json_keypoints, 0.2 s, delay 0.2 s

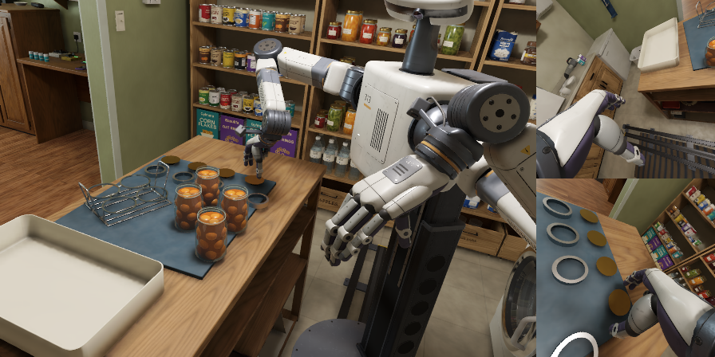R 352 -304 83, 0 -1 -100, 17 -99 1, 79, tips 15 0 124, 24 94 125, 6 94 125, -10 40 66, -21 39 60. L 351 417 314, 0 0 -100, -100 0 0, 96, tips 15 12 123, 21 -106 124, 4 -106 125, -13 -107 122, -28 -104 102. Base. Camera 612 801 623, -24 -86 -45, -97 23 8
{"right": {"points": [351.9, -302.6, 203.4, 343.6, -255.2, 82.8, 360.1, -353.2, 84.1], "thumb": [15.2, -0.4, 124.2], "index": [24.1, 94.3, 125.5], "middle": [6.0, 93.7, 125.4], "ring": [-10.1, 40.2, 65.8], "little": [-21.1, 39.4, 59.6]}, "left": {"points": [350.9, 417.1, 434.1, 293.0, 417.1, 314.0, 409.0, 416.9, 314.1], "thumb": [15.0, 12.0, 123.1], "index": [21.1, -105.6, 124.2], "middle": [4.0, -106.2, 125.3], "ring": [-12.6, -106.9, 121.5], "little": [-28.1, -104.4, 102.2]}, "base": [0.0, 0.0, 0.000]}

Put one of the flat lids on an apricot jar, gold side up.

{"right": {"points": [339.5, -327.8, 184.7, 336.1, -280.3, 63.8, 342.9, -379.6, 65.6], "thumb": [15.3, -0.6, 124.2], "index": [24.1, 94.1, 125.5], "middle": [6.1, 93.9, 125.4], "ring": [-10.1, 40.3, 65.5], "little": [-20.8, 39.4, 59.6]}, "left": {"points": [351.0, 417.5, 433.9, 293.1, 417.5, 313.9, 409.1, 417.4, 313.9]}, "base": [0.0, 0.1, 0.000]}
